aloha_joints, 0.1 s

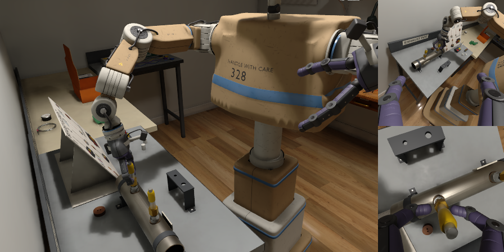R joints 100 9 -128 59 -53 38 96, 488 -161 134, -8 22 -97, 62 77 13, 30, tips 0 -23 130, 0 23 130. L joints 105 78 -63 111 -71 48 -167, 348 273 455, 21 -80 -56, -81 -46 36, 126, tips 0 75 146, 0 -74 147. Torso joints 602. Base. Camera 858 495 660, -61 -65 -44, -71 70 -6
[1.825, 1.356, -1.100, 1.939, -1.232, 0.831, -2.922, 1.00, 0.000, 0.075, 0.146, 0.000, -0.074, 0.147, 1.743, 0.161, -2.237, 1.023, -0.917, 0.656, 1.676, 0.24, 0.000, -0.023, 0.130, 0.000, 0.023, 0.130, 0.602, 0.000, 0.000, 0.000]

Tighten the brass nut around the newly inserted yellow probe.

[1.828, 1.353, -1.098, 1.937, -1.235, 0.832, -2.920, 1.00, 0.000, 0.075, 0.146, 0.000, -0.074, 0.147, 1.752, 0.079, -2.240, 1.041, -1.004, 0.532, 1.567, 0.24, 0.000, -0.024, 0.130, 0.000, 0.024, 0.130, 0.600, 0.000, 0.000, 0.000]
